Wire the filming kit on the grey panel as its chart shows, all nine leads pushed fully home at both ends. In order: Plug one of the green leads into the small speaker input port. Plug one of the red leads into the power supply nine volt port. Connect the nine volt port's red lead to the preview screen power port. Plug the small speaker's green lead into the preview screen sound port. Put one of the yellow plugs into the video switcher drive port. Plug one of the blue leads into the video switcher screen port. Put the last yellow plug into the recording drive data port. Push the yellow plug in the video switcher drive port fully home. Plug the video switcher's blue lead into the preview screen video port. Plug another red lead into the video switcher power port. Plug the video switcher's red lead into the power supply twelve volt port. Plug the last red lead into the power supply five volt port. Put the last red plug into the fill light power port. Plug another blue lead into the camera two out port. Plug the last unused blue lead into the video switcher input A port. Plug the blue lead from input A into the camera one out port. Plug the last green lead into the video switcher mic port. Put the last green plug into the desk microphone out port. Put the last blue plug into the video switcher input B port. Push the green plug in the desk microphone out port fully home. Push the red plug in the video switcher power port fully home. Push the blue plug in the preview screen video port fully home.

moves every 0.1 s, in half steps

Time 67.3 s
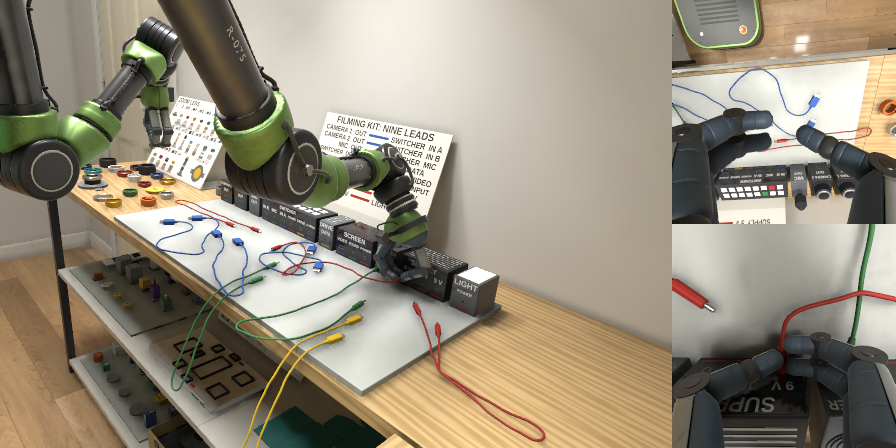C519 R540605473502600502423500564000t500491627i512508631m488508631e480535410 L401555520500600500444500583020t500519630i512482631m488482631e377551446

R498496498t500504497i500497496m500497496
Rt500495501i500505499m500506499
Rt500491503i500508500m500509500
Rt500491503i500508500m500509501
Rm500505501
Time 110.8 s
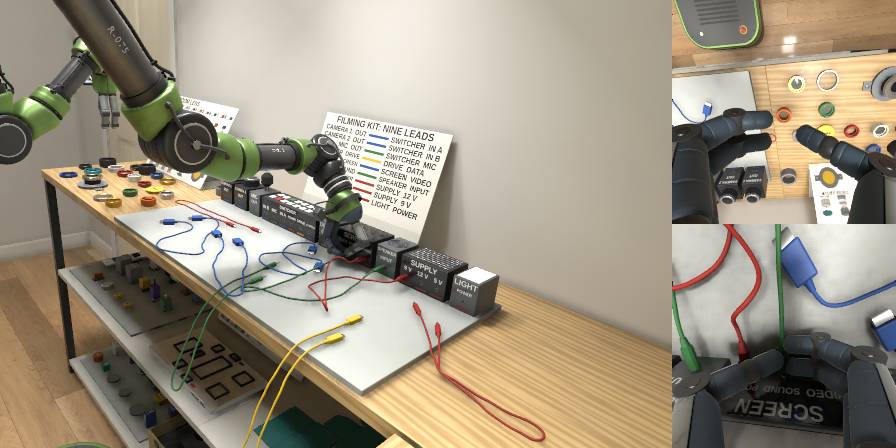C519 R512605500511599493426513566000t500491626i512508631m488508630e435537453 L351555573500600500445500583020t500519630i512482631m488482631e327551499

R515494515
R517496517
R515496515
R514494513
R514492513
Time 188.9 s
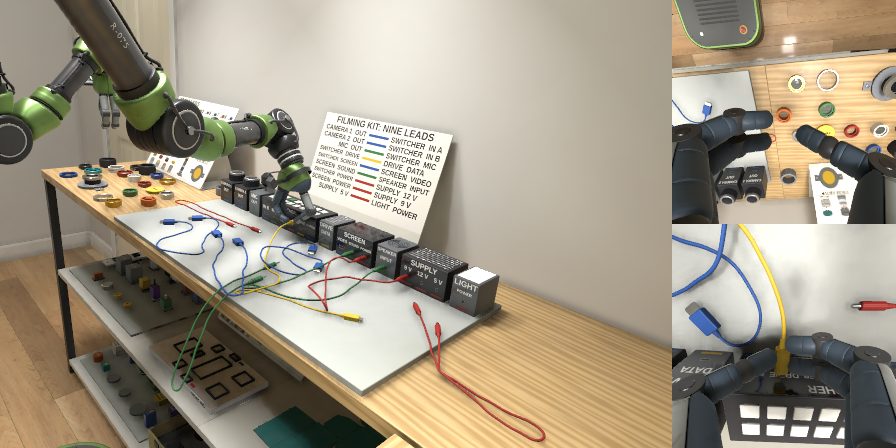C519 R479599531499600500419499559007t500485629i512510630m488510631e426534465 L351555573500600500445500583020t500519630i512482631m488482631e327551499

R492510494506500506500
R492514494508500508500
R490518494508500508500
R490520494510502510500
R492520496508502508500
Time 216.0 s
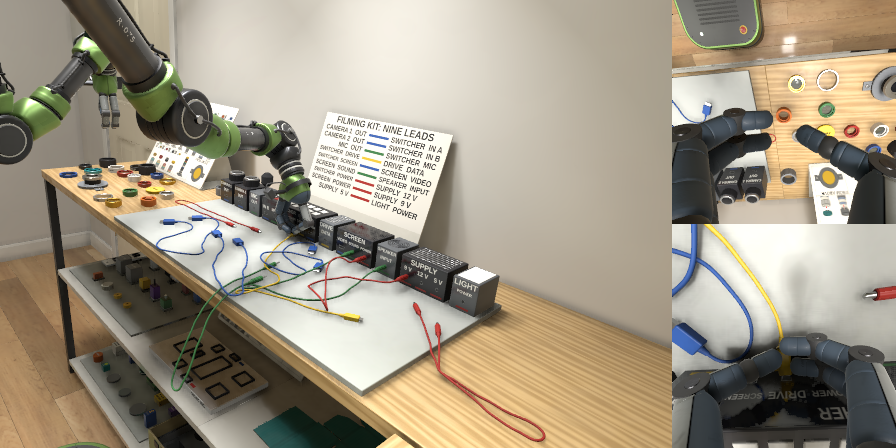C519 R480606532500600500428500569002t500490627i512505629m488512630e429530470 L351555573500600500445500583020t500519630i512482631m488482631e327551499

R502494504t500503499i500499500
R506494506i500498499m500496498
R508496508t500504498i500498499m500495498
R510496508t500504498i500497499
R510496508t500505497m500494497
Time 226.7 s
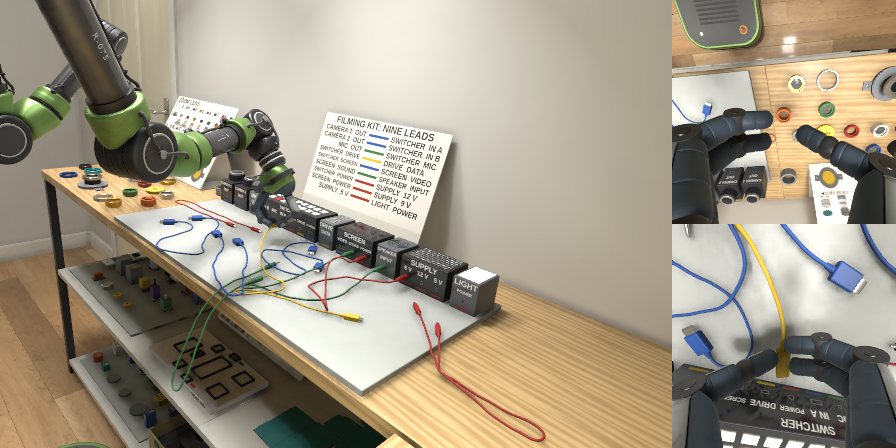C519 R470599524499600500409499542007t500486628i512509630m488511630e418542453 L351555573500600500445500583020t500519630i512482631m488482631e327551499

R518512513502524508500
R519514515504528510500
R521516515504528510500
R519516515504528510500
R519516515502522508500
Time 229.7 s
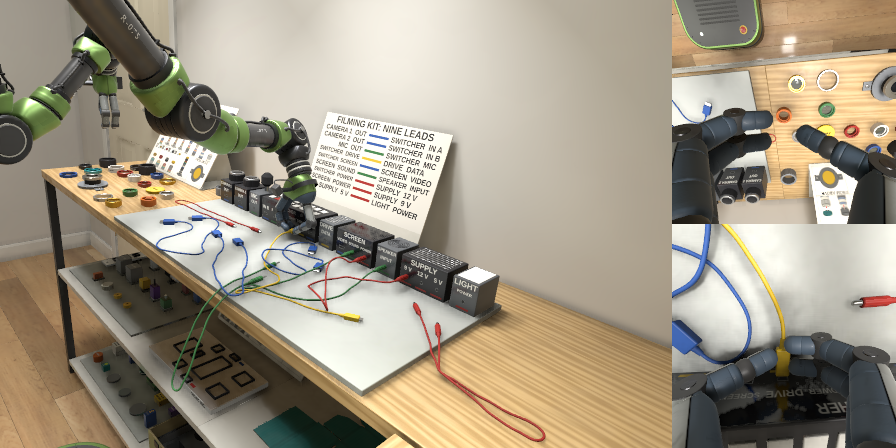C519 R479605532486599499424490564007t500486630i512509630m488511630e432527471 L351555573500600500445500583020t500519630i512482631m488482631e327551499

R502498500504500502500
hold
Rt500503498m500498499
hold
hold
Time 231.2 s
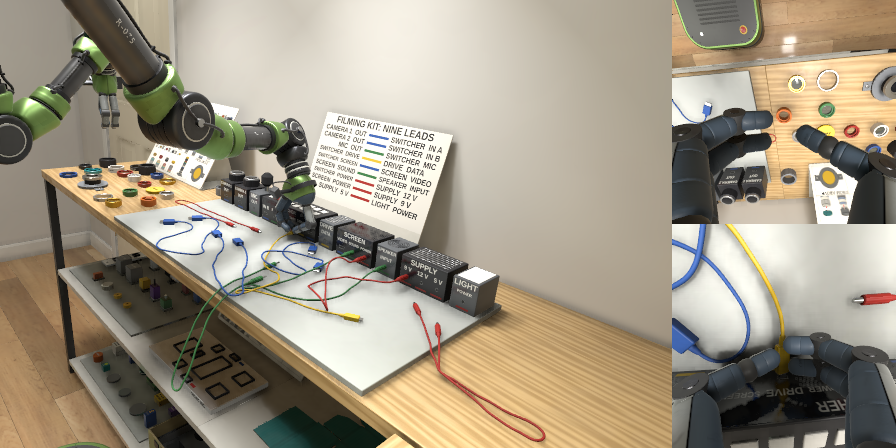C519 R479605533489599505424488563004t500488629i512508630m488510631e430531467 L351555573500600500445500583020t500519630i512482631m488482631e327551499

R504496502506500502500
R504496502506500502500
hold
hold
hold
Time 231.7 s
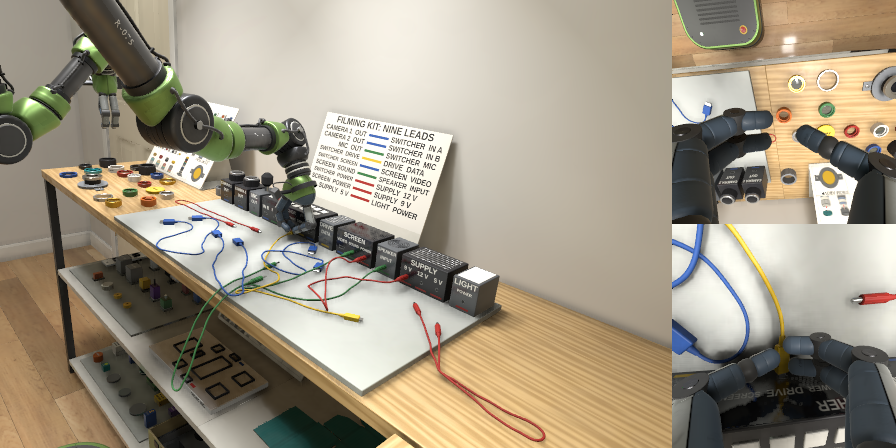C519 R479605533488599507424486563004t500488629i512508630m488510631e430531466 L351555573500600500445500583020t500519630i512482631m488482631e327551499

R500496498
R494496492t500504498i500497499m500494497
R487498483
R477500477500496500500
R471500475498488496500t500502499i500498499m500496497
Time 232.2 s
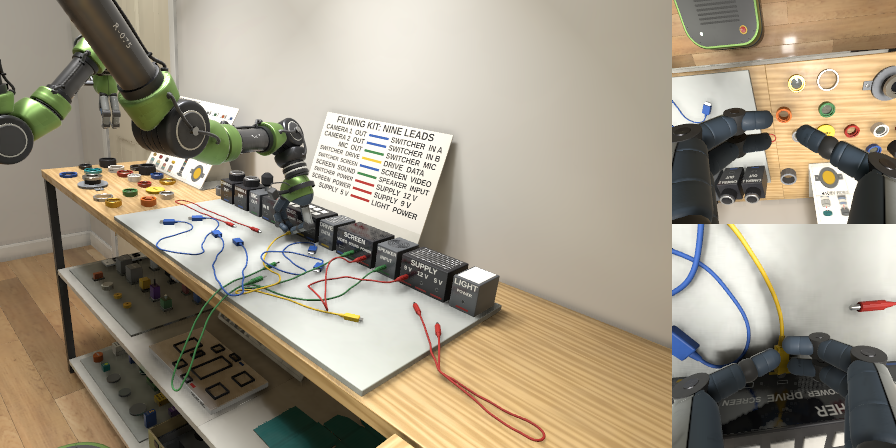C519 R477605531488599508423486562003t500488629i512507630m488510631e428534464 L351555573500600500445500583020t500519630i512482631m488482631e327551499

R469502475496480490500
R471502479493472486500
R475504483493470484500
R478506487493470486500
R482508487494474488500
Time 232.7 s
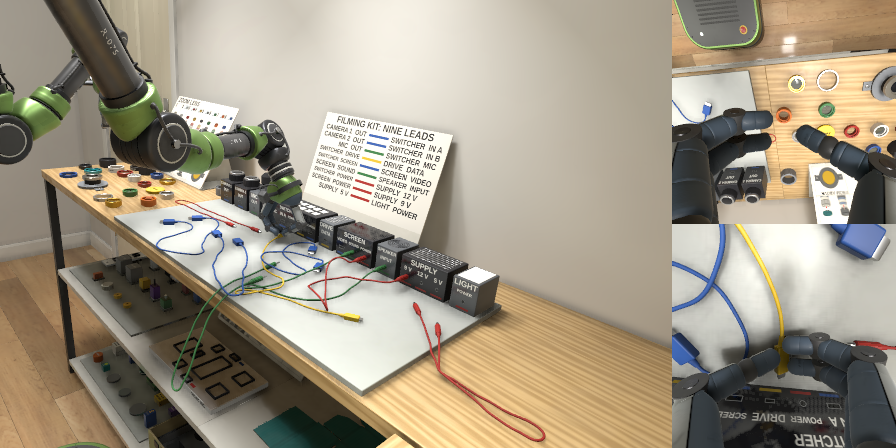C519 R473606528496600502413495548004t500488629i512507630m488510631e422539458 L351555573500600500445500583020t500519630i512482631m488482631e327551499

R486510491496478490500
R488512492
R494512496498490496500
R496512496
hold
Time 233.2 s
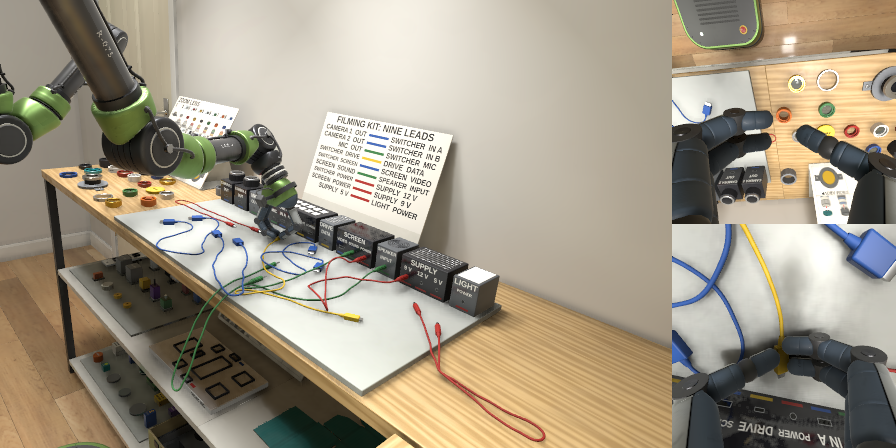C519 R471607527500600500408500540004t500488629i512507629m488510631e419541456 L351555573500600500445500583020t500519630i512482631m488482631e327551499

hold
Rt500503499i500499500m500495497
Rt500504499i500498500
Rm500495496
hold
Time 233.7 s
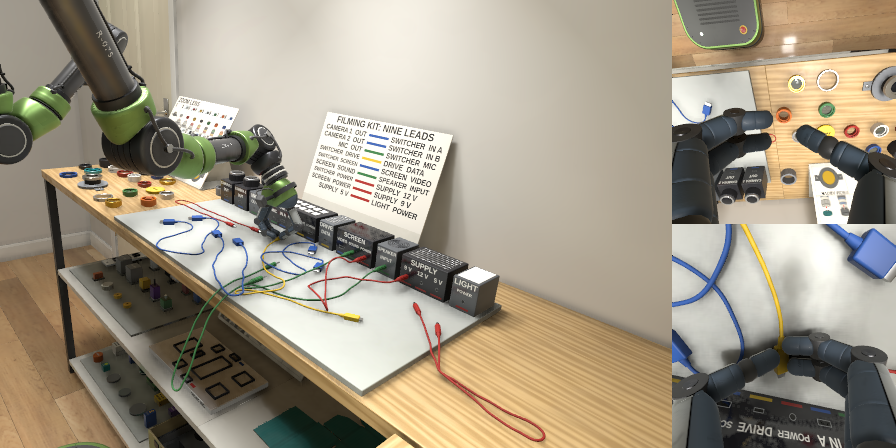C519 R471608527500600500408500540004t500488629i512507629m488510630e419541456 L351555573500600500445500583020t500519630i512482631m488482631e327551499

Rt500503499m500496497
Rt500501500i500499500m500498499
Rt500499500i500501500m500501500
Rt500498500i500502500m500502500
Rt500496500i500504500m500504500
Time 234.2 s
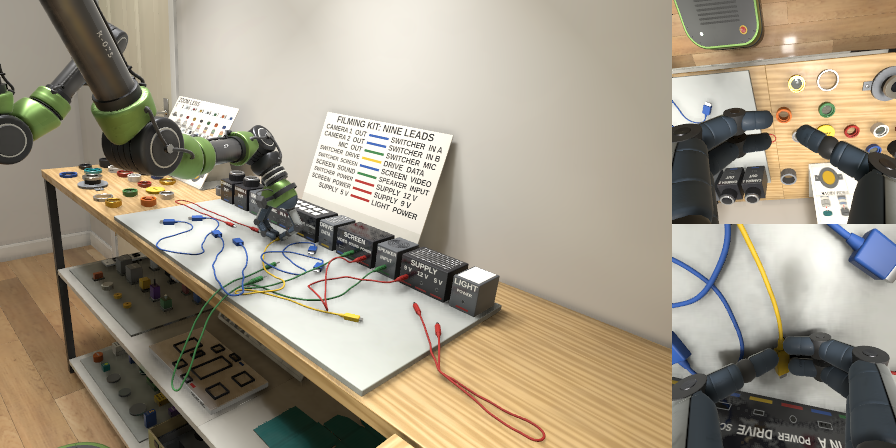C519 R471608527500600500408500540007t500486629i512508629m488511630e419541456 L351555573500600500445500583020t500519630i512482631m488482631e327551499

R498502498t500495500i500505500m500505500
Rt500491500i500510500m500509500
Rt500493501i500509501m500507500
Rt500498501
hold
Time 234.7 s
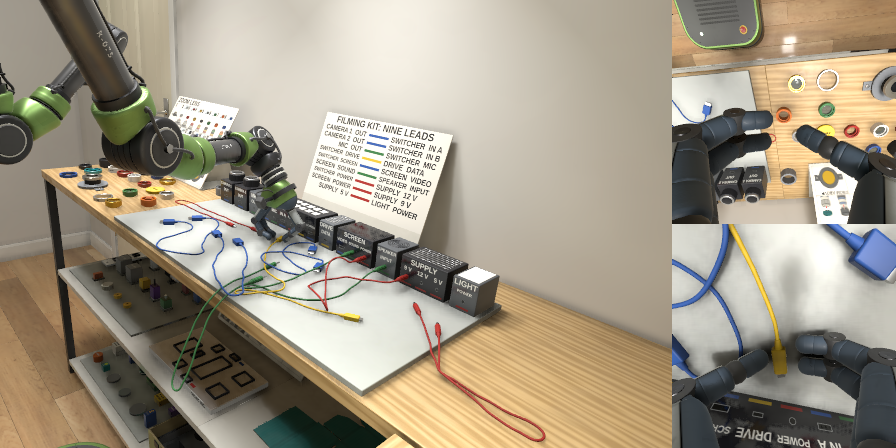C519 R471608527500600500408500540024t500478630i512519630m488520630e419541456 L351555573500600500445500583020t500519630i512482631m488482631e327551499

hold
R500502498
R500504498
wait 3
R498502498
R498504498
hold
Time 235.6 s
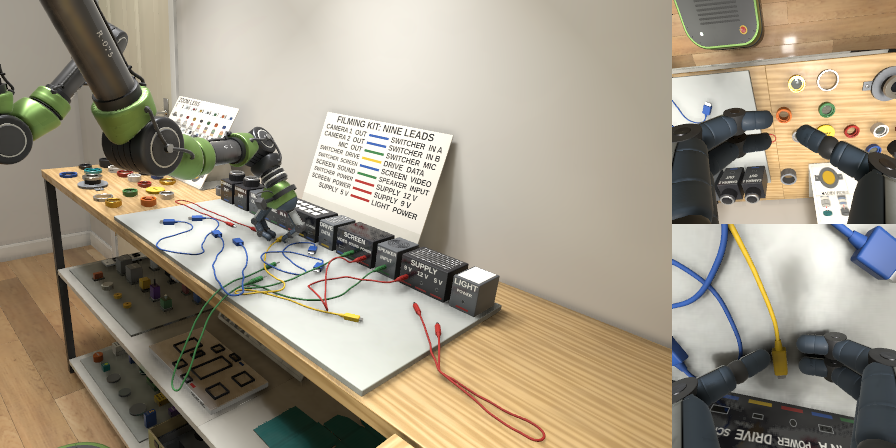C519 R471609527500600500408500540023t500479629i512519630m488520630e419541456 L351555573500600500445500583020t500519630i512482631m488482631e327551499

hold
R498504498500500500500
hold
hold
R498506498t500499501
hold
R498508498
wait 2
Rt500499502
hold
R498506498
hold
R500502496
R502498496t500498502
R504500496t500498502
Rt500498502
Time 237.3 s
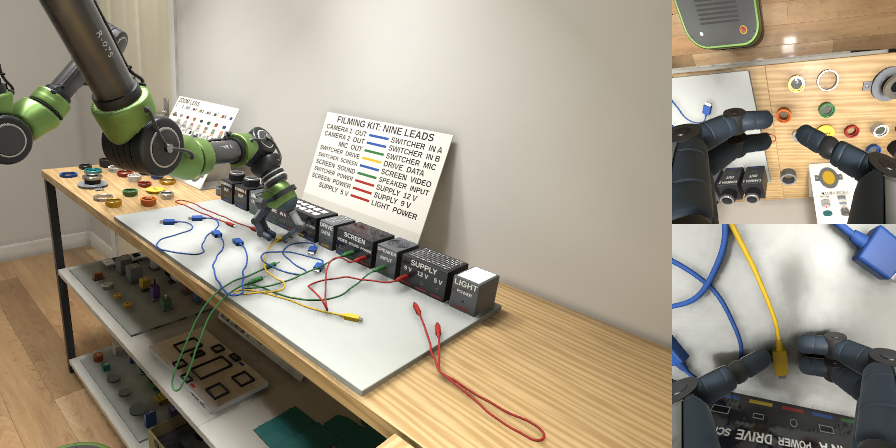C519 R471609527500600500408500540023t500480629i512519630m488520630e419541456 L351555573500600500445500583020t500519630i512482631m488482631e327551499

R504504496
R502508496t500497502
R502508496
hold
Rt500495503
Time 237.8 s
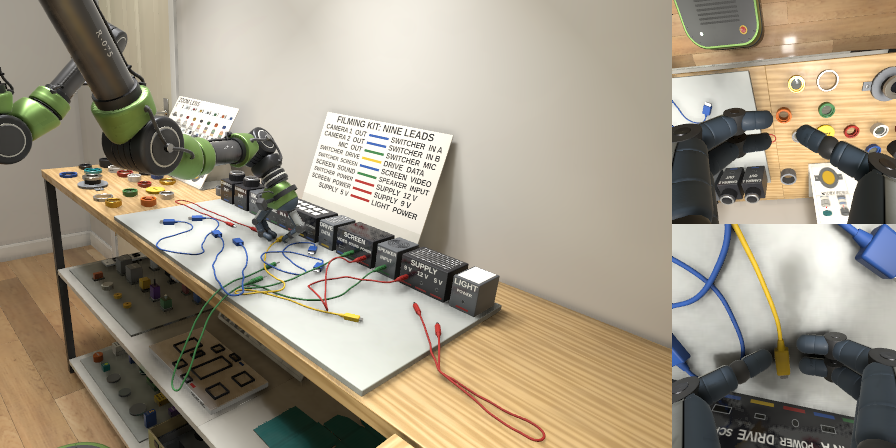C519 R472609527500600500408500540022t500481629i512519630m488520630e420540456 L351555573500600500445500583020t500519630i512482631m488482631e327551499

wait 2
Rt500503501i500496500m500495500
Rt500504501
Rt500504501i500496500m500495500
Rt500504501i500496500m500495500
Rt500504501i500496500m500495500
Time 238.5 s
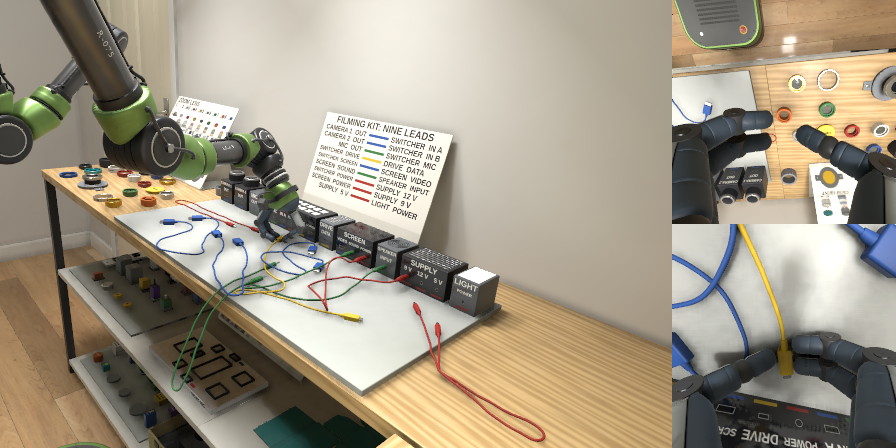C519 R473609526500600500409500540013t500484629i512515630m488515631e420540456 L351555573500600500445500583020t500519630i512482631m488482631e327551499

Rt500504501i500496501m500495500
Rt500502500i500496500m500498500
Rt500499500i500495500m500501500
Ri500495500
Ri500498500
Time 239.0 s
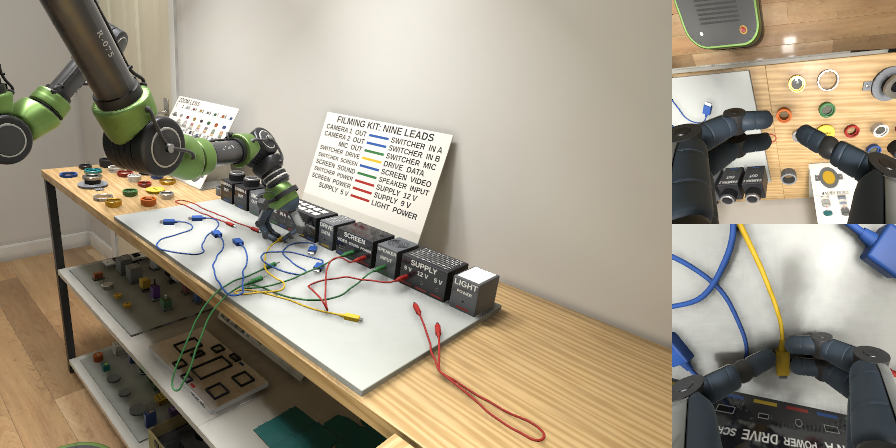C519 R472609526500600500408500540010t500484629i512509631m488512631e420540456 L351555573500600500445500583020t500519630i512482631m488482631e327551499

Rt500502500i500500499m500497499
Rt500504499i500500499
R496504498i500499499m500496499
R496498498m500498499
R496490498
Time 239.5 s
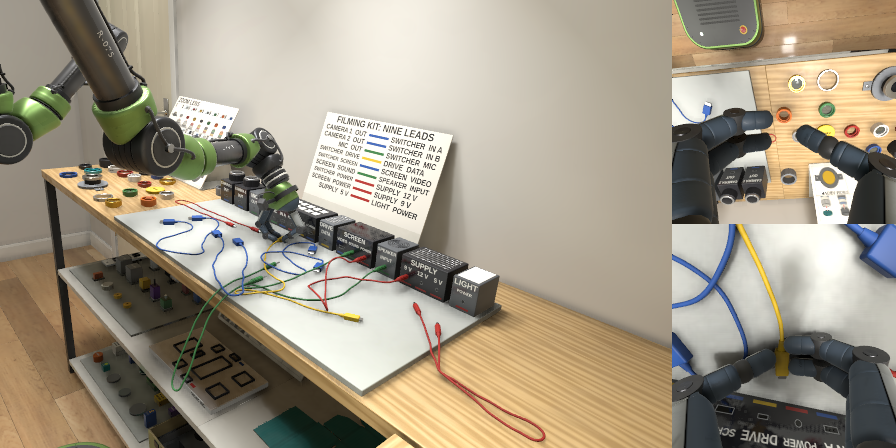C519 R472609526500600500408500540008t500484628i512509630m488510630e420541456 L351555573500600500445500583020t500519630i512482631m488482631e327551499

R496480498
R498468498i500498499m500498499
R500458498
R500454498
R500452498
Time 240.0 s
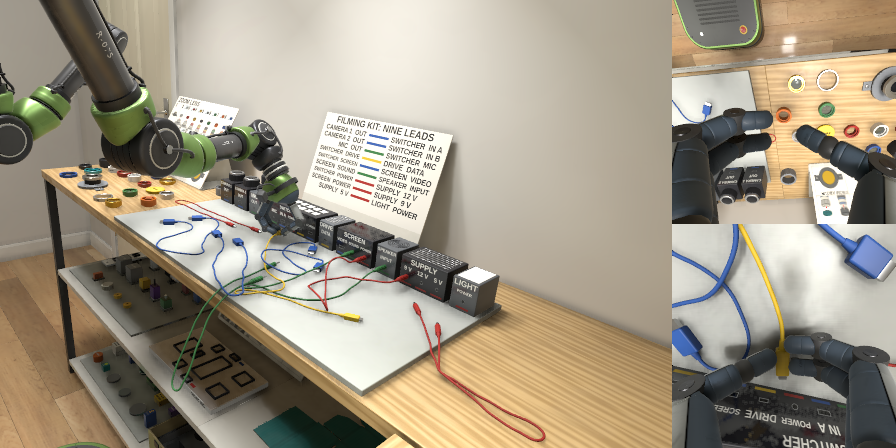C519 R472604526500600500408500540008t500485629i512509630m488511630e419541455 L351555573500600500445500583020t500519630i512482631m488482631e327551499

R500462498
R498476498
hold
hold
hold
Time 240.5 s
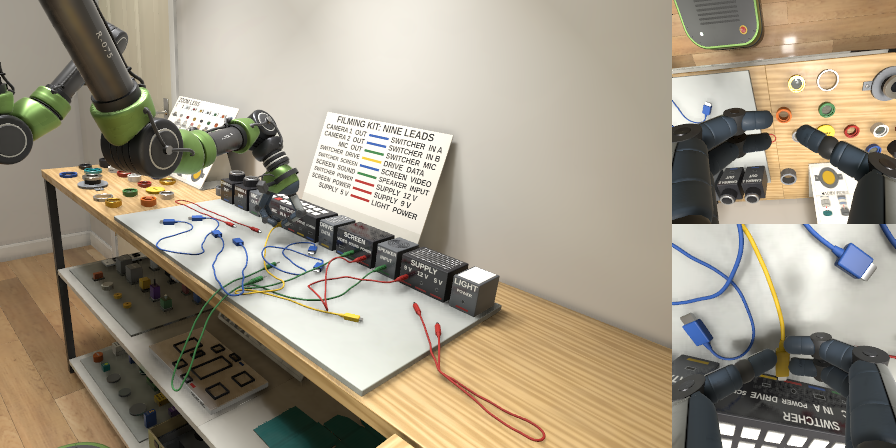C519 R472599526500600500408500540007t500485629i512508630m488511630e419541455 L351555573500600500445500583020t500519630i512482631m488482631e327551499

R500498498
hold
R502500498500504500500
R502502500500508502500
R506506502500516502500
R508510504500522504500
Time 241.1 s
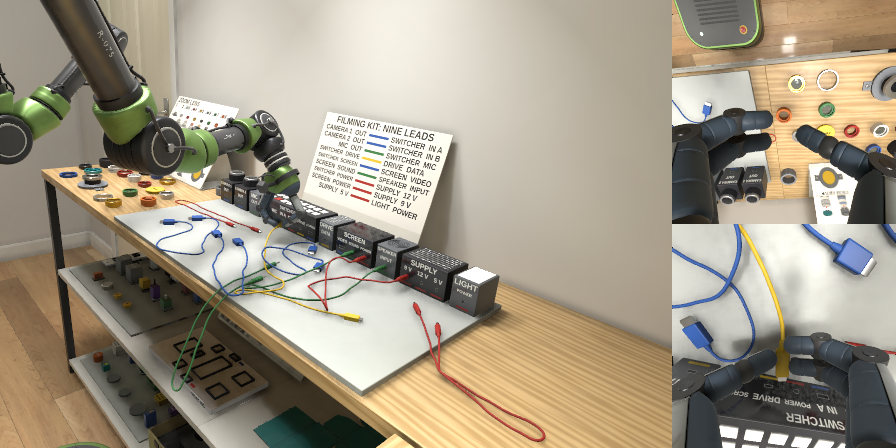C519 R472600527499600500410499545007t500485629i512508630m488511630e420540456 L351555573500600500445500583020t500519630i512482631m488482631e327551499

R510512506500528504500
R512514506498532506500
R514516509498532506500
R518516511500526504500
R518516513500518504500
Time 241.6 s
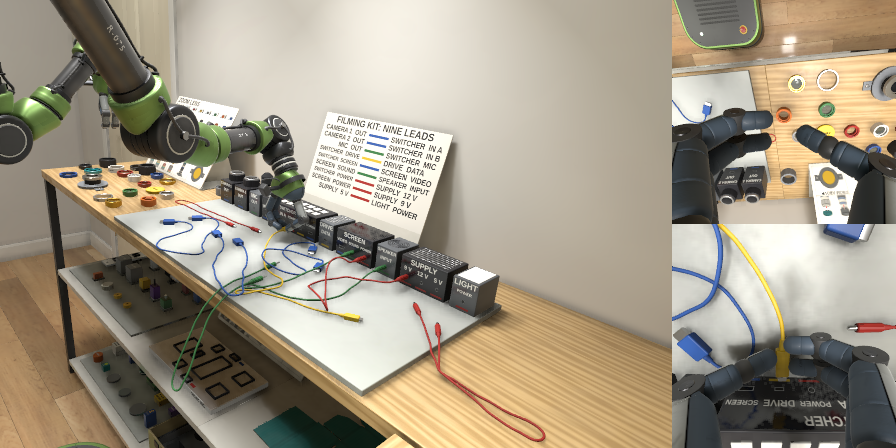C519 R475603529496600499421497561007t500485629i512508630m488511630e424536463 L351555573500600500445500583020t500519630i512482631m488482631e327551499

R518514513500510502500
R516508513
R514504511
R510502508
hold
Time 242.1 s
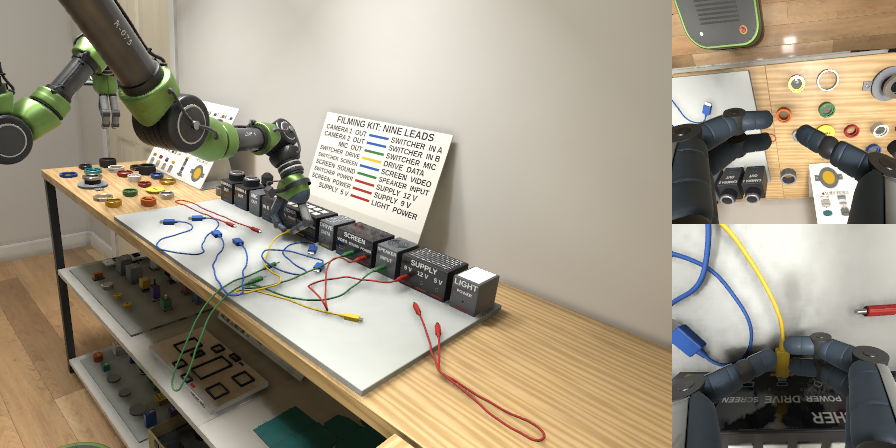C519 R478605531495600499423496564007t500485629i512508630m488511630e428532467 L351555573500600500445500583020t500519630i512482631m488482631e327551499

hold
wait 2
R500500498504500502500
R500500498506500504500
R502500498
R502500500504500504500
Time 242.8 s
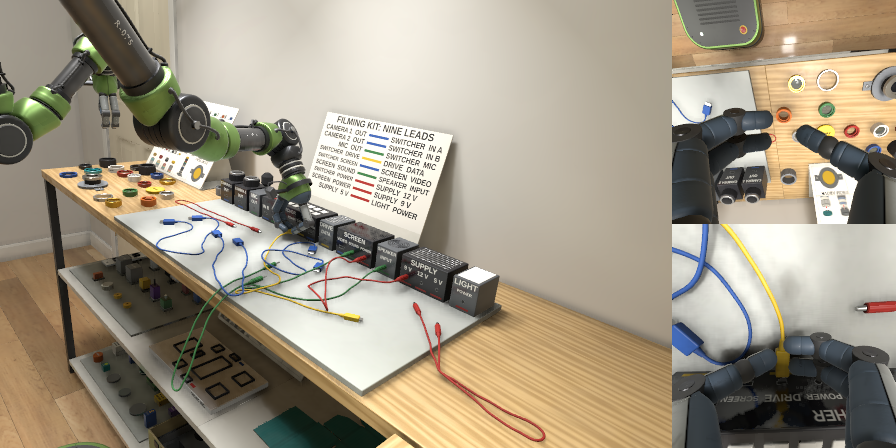C519 R478605532493600501423494563007t500485629i512508630m488511630e428532467 L351555573500600500445500583020t500519630i512482631m488482631e327551499

R504498502
R504498502
R504498502504500504500
R504498502506500504500
R504498502500500498500
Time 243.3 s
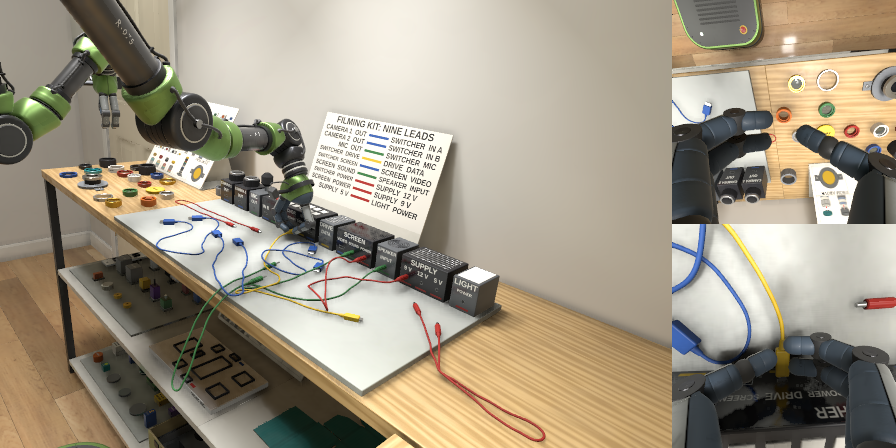C519 R479605532491600503423491563007t500485629i512508630m488511631e429531467 L351555573500600500445500583020t500519630i512482631m488482631e327551499

R504498502494500492500i500499500
R502496502498500496500t500503499m500497499
R502496502504500504500
R504496502502500502500i500498499
R504498500496500496500m500496498
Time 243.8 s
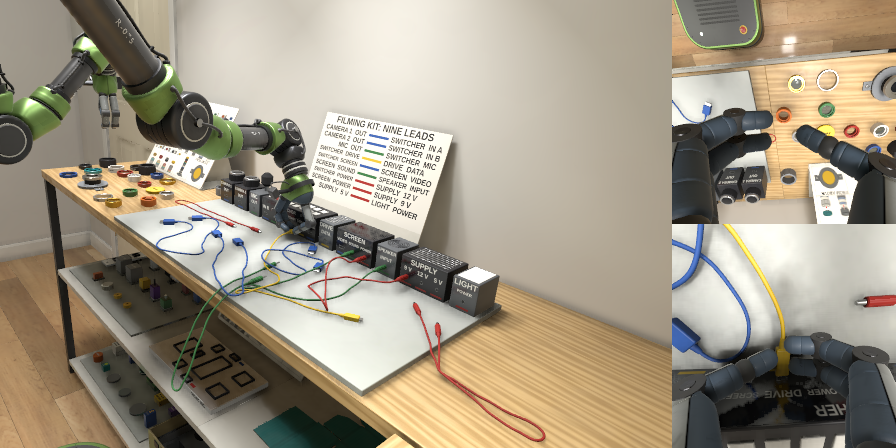C519 R479605533492600503423492563007t500486629i512509631m488511631e429531468 L351555573500600500445500583020t500519630i512482631m488482631e327551499

R504498502496500496500
R502496502502500502500
R504496502506500504500
hold
hold
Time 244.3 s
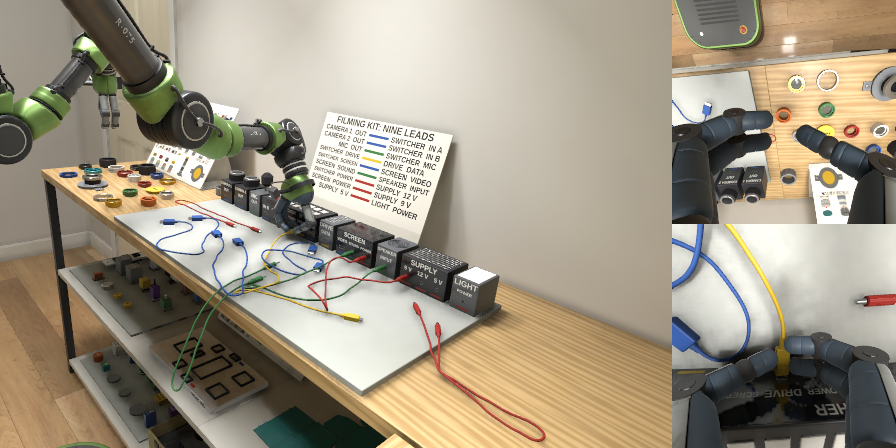C519 R479605533491600503423491563007t500486629i512509631m488511631e430531468 L351555573500600500445500583020t500519630i512482631m488482631e327551499

hold
hold
R502496500504502504500
R502496500508500508500
R502496498512500512500
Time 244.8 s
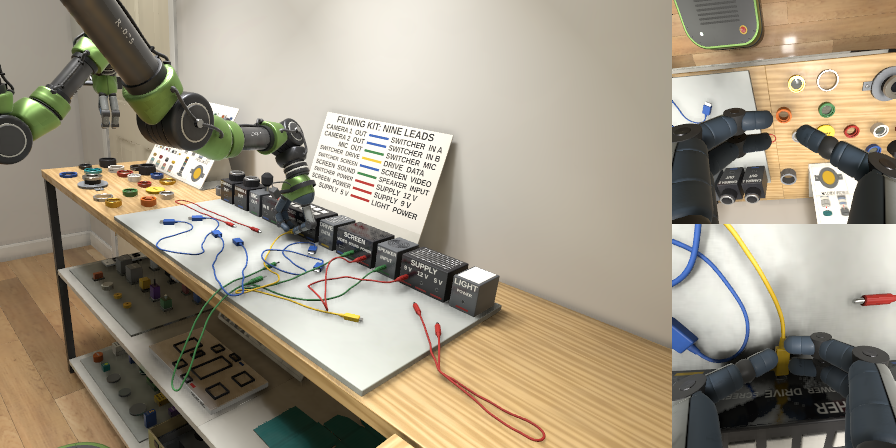C519 R479605533489599505423488563007t500486629i512509631m488511631e430531467 L351555573500600500445500583020t500519630i512482631m488482631e327551499

R504494498514500511500
R504496500506500504500
R502496500500500500500
R504498502500500500500i500498499
R504498502506500506500
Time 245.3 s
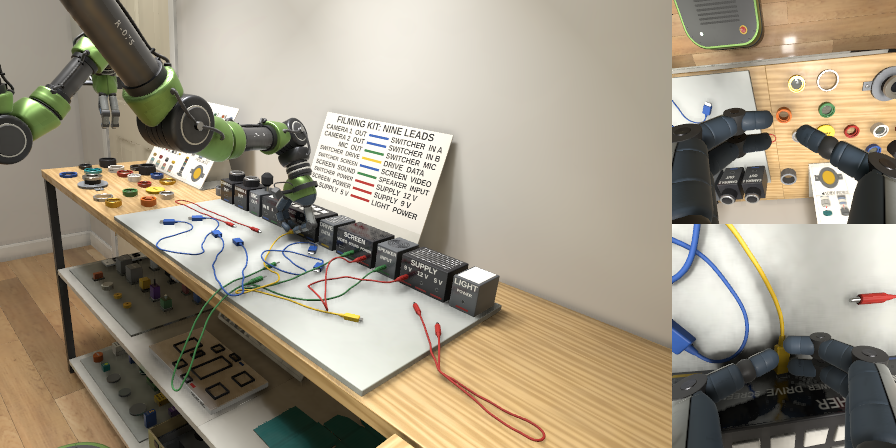C519 R479605533486599509424484562005t500487628i512508630m488510630e430532466 L351555573500600500445500583020t500519630i512482631m488482631e327551499

R504498502504502504500
R504496502500502498500
R504496502
R504496502500500498500
hold
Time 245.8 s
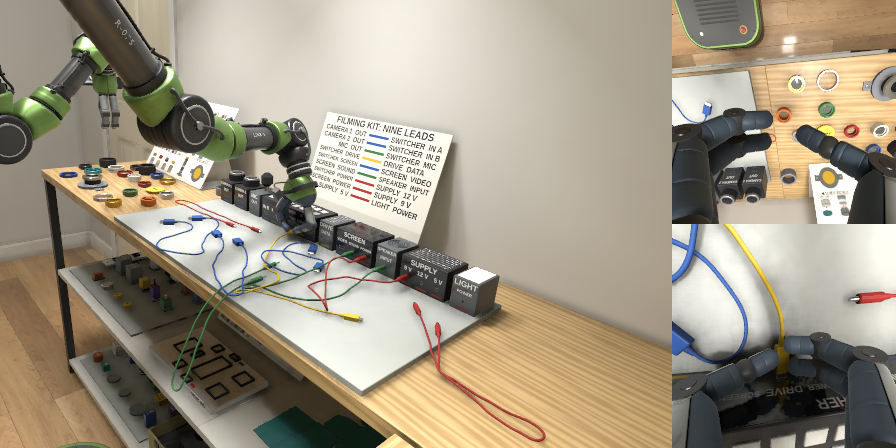C519 R479605533485598509424483563005t500487628i512508631m488510630e431532466 L351555573500600500445500583020t500519630i512482631m488482631e327551499

hold
hold
R500498496
R494498492
R489498486i500497498
R481498479500498498500i500498499
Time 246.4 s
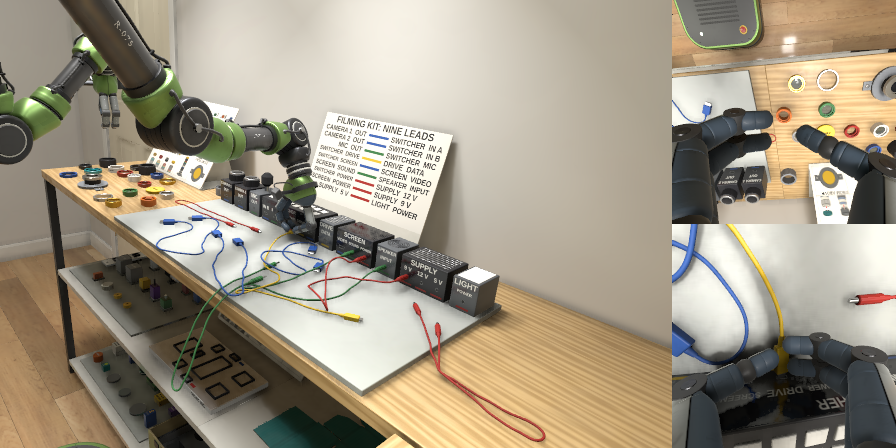C519 R479605533485598510424482563005t500487628i512507630m488510630e430533465 L351555573500600500445500583020t500519630i512482631m488482631e327551499

R475498479498492496500t500501500i500499499
R471502479496486492500
R469502485494478488500
R470504489493472486500
R472504493493468484500
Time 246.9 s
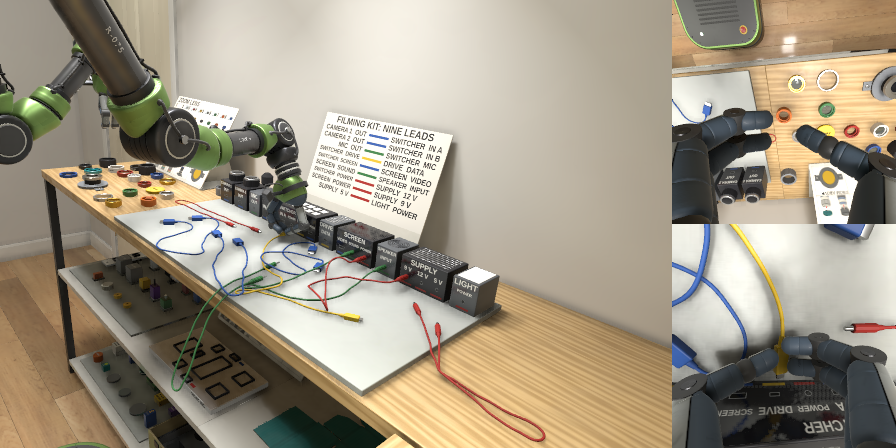C519 R474605529490599506417488555004t500487629i512507629m488510630e424537460 L351555573500600500445500583020t500519630i512482631m488482631e327551499

R474504495493470484500
R478506495495474486500
R480506495494478488500
R486510495496484492500
R490512498498488494500
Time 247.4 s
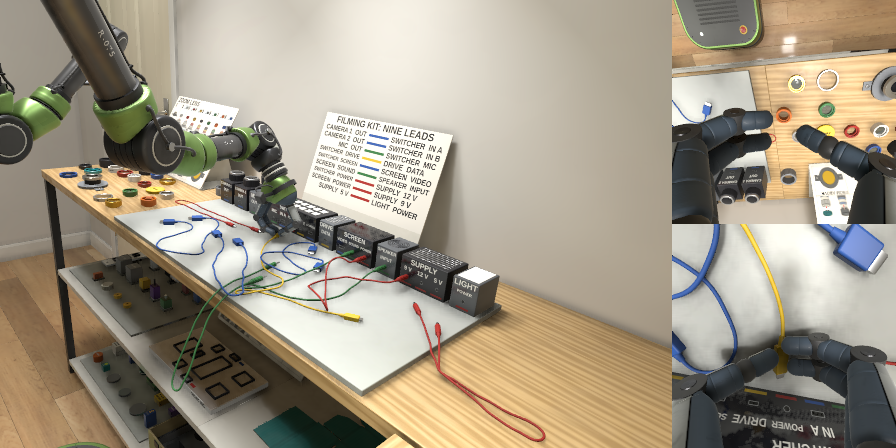C519 R470606529498600501408498540004t500487629i512507629m488510630e419540457 L351555573500600500445500583020t500519630i512482631m488482631e327551499

R494512498
R498512498
hold
Rt500502499i500501501
Rt500503499
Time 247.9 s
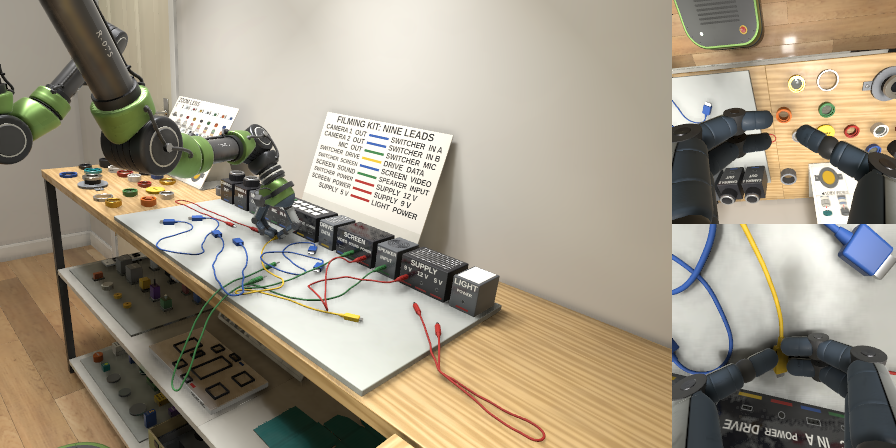C519 R469608529500600501407500537004t500486629i512506628m488509630e419540456 L351555573500600500445500583020t500519630i512482631m488482631e327551499

Ri500501502
Ri500501503
hold
Ri500501502
Rt500501500i500500501m500499500
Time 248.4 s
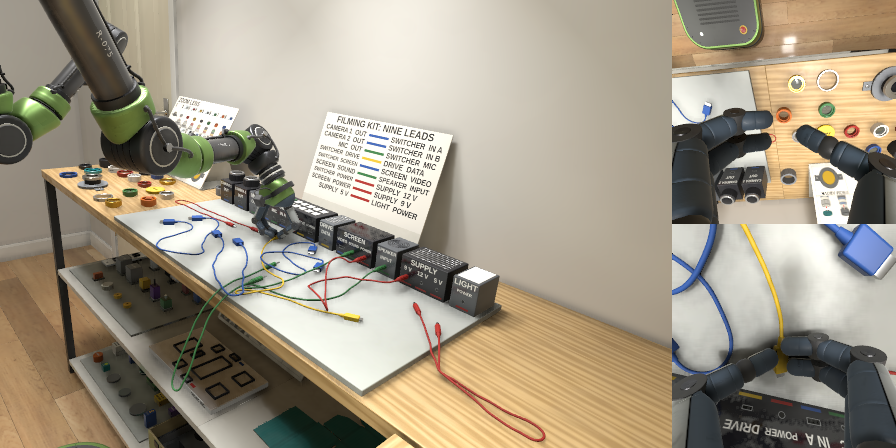C519 R469608529500600501407500537004t500486629i512506628m488509630e419540456 L351555573500600500445500583020t500519630i512482631m488482631e327551499

Rt500499500i500501500m500501500
Rt500498500i500503500m500502500
Rt500497500i500504501m500504500
Rt500496500i500505501m500505500
Rt500492500i500510501m500509500
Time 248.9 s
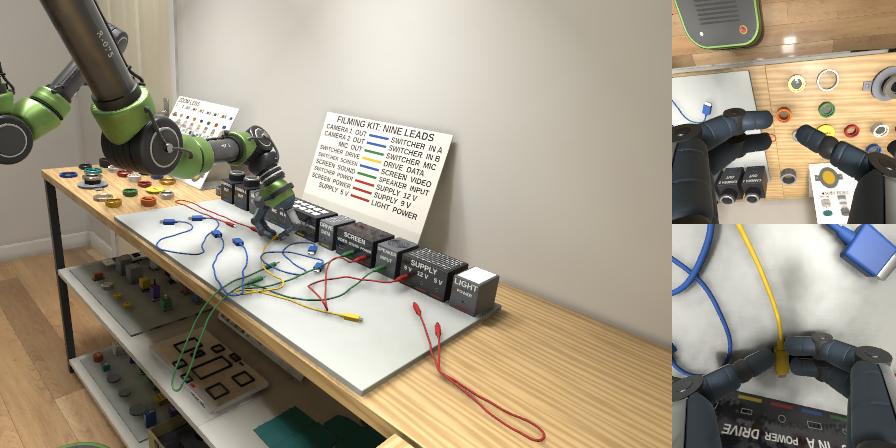C519 R469609529500600500407500537011t500483629i512510628m488513630e419541456 L351555573500600500445500583020t500519630i512482631m488482631e327551499

Rt500495500i500509501
Rt500499500i500507501
Ri500504501
Ri500502501
R498502498
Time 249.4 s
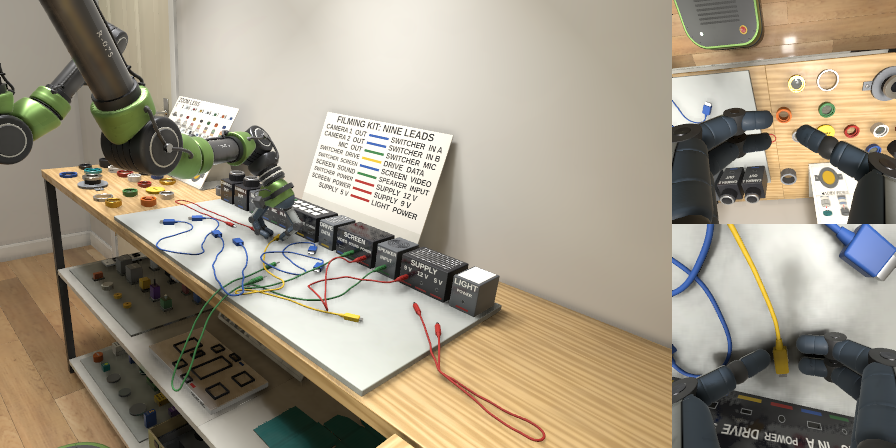C519 R469609529500600500407500538023t500479629i512519630m488520630e419541456 L351555573500600500445500583020t500519630i512482631m488482631e327551499

R498504498
hold
hold
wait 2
R500496498500498500500
R502492498500494500500t500499501
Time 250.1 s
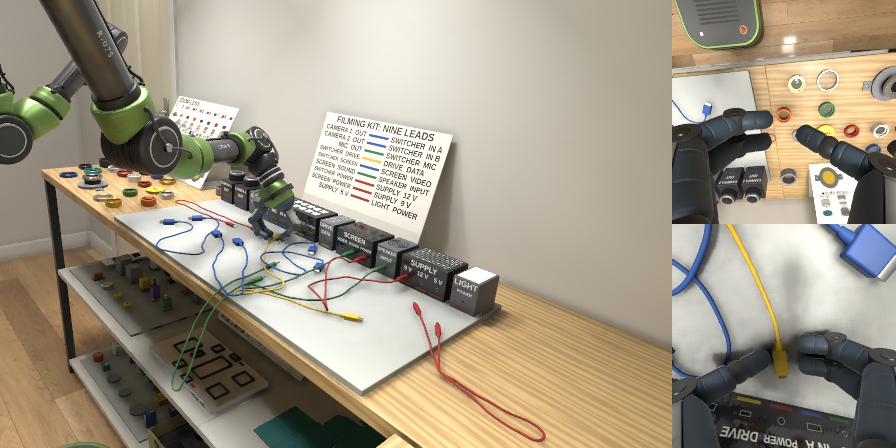C519 R469609529500600500407500537023t500479629i512519630m488520630e419541456 L351555573500600500445500583020t500519630i512482631m488482631e327551499

R504494498498490500500
R506498498498486500500
R506506498500488500500
R504508498500492500500
hold
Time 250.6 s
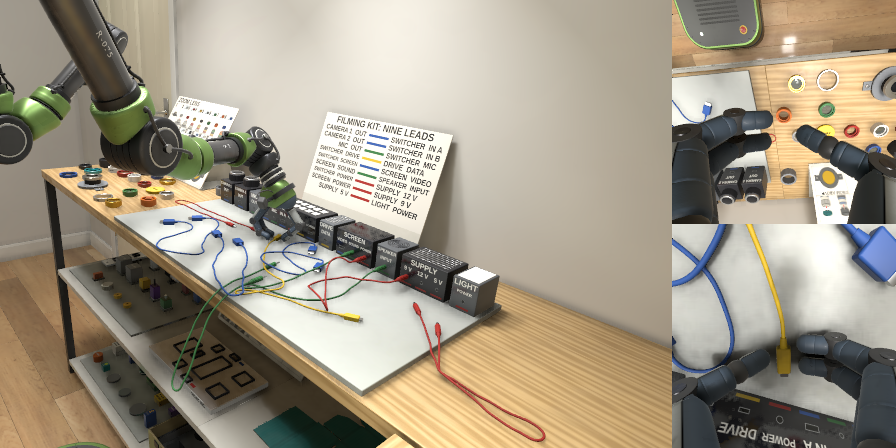C519 R470609529500600500405500531023t500479629i512519630m488520630e419541456 L351555573500600500445500583020t500519630i512482631m488482631e327551499

R500506498
hold
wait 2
Rt500504501i500496501m500495501
hold
Rt500504501i500495500m500495500
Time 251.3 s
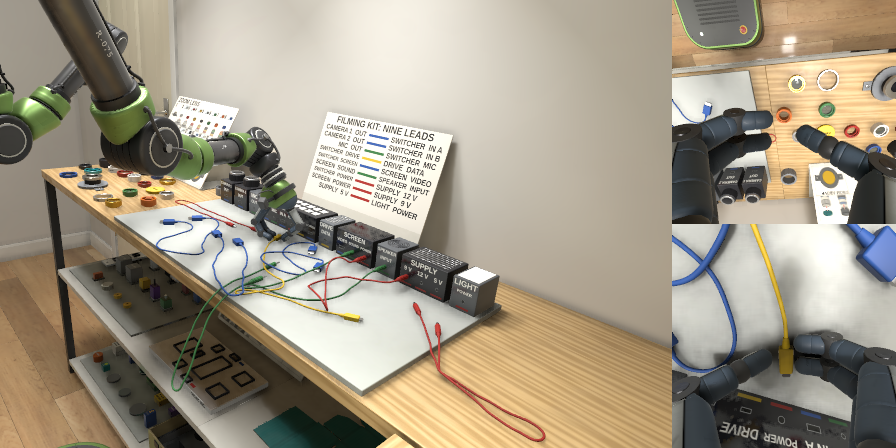C519 R471609528500600500405500530018t500481629i512516631m488516631e419541456 L351555573500600500445500583020t500519630i512482631m488482631e327551499

Rt500505500i500494499m500494499
Rt500505500i500495500m500494500
Rt500505500i500495500m500495500
Rt500505500i500495500m500495500
Rt500501500i500499499m500499499
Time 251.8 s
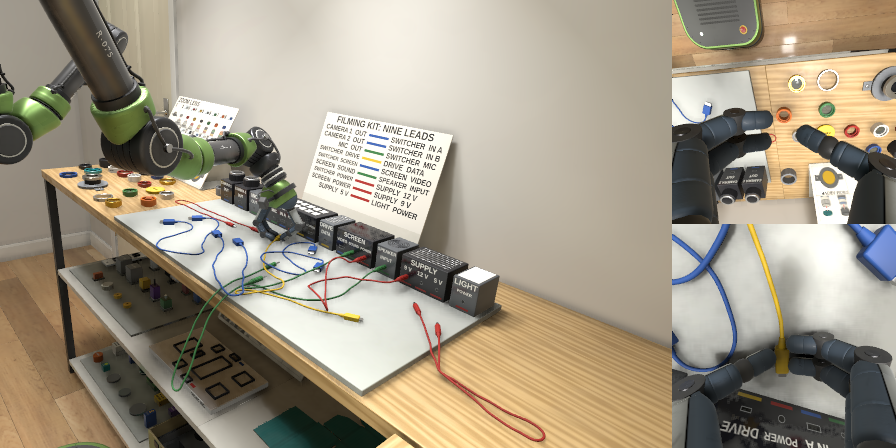C519 R471609529500600500405500530009t500484630i512511631m488510631e419541456 L351555573500600500445500583020t500519630i512482631m488482631e327551499

Rt500502498i500499498m500498498
Rt500504498i500498498m500498498
R496502498
R496496498t500503499
R496488498
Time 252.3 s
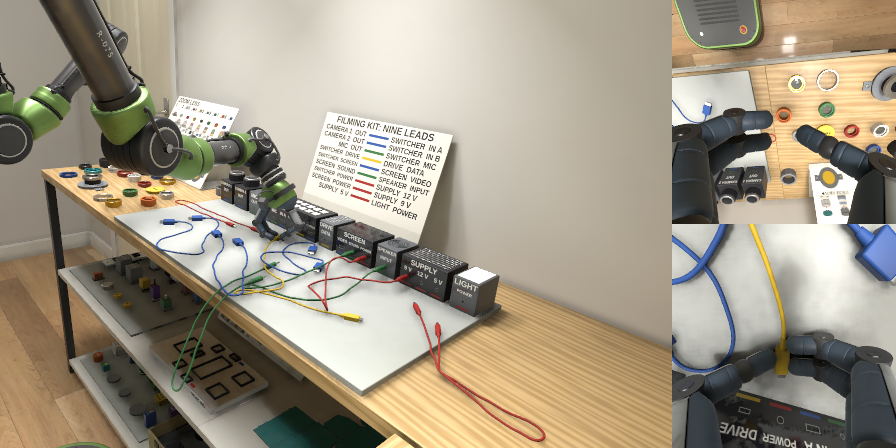C519 R470609529500600499405500530008t500485629i512510630m488510630e419541456 L351555573500600500445500583020t500519630i512482631m488482631e327551499

R498478498
R498466498t500502500i500499500
R500458498
R500454496
R500454498t500502499m500499500
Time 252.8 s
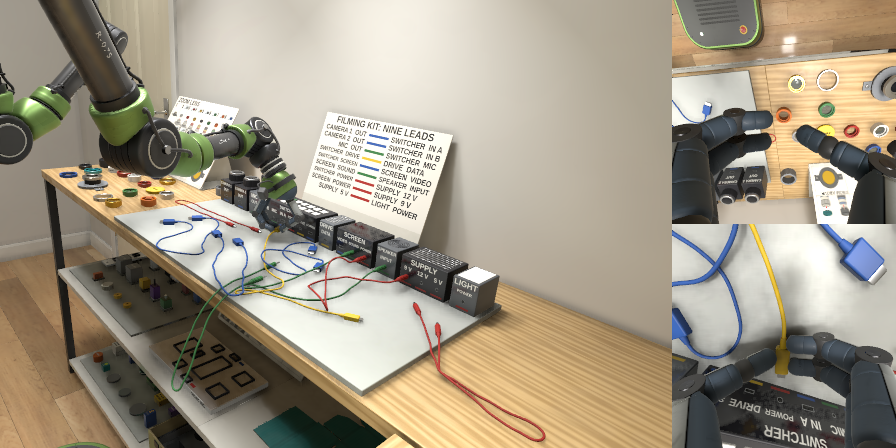C519 R470602529500600500405500530008t500485629i512511631m488510630e418541455 L351555573500600500445500583020t500519630i512482631m488482631e327551499

R500462498
R498474498
hold
hold
R500498498
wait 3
